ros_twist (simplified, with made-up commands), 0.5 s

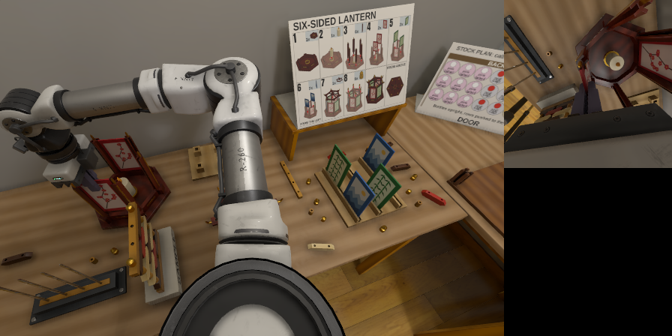R 570 390 195, 0 0 -100, 99 12 0, 3. Base. Head 0 52. Camera 245 0 680, 62 0 -79, 0 -100 0

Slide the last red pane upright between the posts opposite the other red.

twist: {linear: {x: 0.000, y: -0.001, z: -0.039}, angular: {x: 0.00, y: 0.00, z: 0.00}}
gripper: {position: 0.030}
cmd_vel: {linear: {x: 0.000, y: 0.000}, angular: {z: 0.000}}
head: {pan: 0.00, tilt: 0.00}
